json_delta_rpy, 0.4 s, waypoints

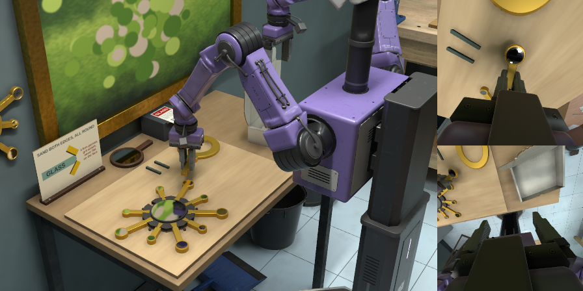R 350 -81 333, 0 0 -100, 0 -100 0, 94. L 470 204 62, 0 -1 -100, -90 -43 1, 15. Base. Camera -540 1318 1035, 53 -67 -52, -78 -62 -1

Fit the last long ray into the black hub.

{"right": {"position": {"x": 0.0, "y": 0.4, "z": 0.0}, "rotation": {"roll": -0.1, "pitch": 0.0, "yaw": 0.0}}, "left": {"position": {"x": 16.4, "y": 137.6, "z": -1.0}, "rotation": {"roll": 0.5, "pitch": 0.1, "yaw": 51.4}, "grip": 0.00}, "base": {"forward": 0.1, "left": 0.0, "turn_left": 0.0}}
